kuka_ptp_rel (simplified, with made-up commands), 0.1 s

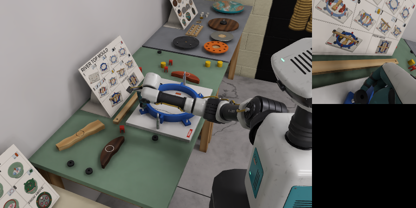R joints 19 50 73 18 -74 54, 443 -666 73, -1 0 -100, 44 -90 -1, 13, tips 15 28 124, 16 65 125, 6 45 62, -10 42 56, -22 41 51. Torso joints 371. Base. Camera 303 477 970, 5 -79 -61, -100 -6 -1

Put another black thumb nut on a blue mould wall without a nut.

PTP_REL {A1 -0.03, A2 -0.11, A3 -0.29, A4 -0.08, A5 0.31, A6 -0.04}
GRIP(0.0)
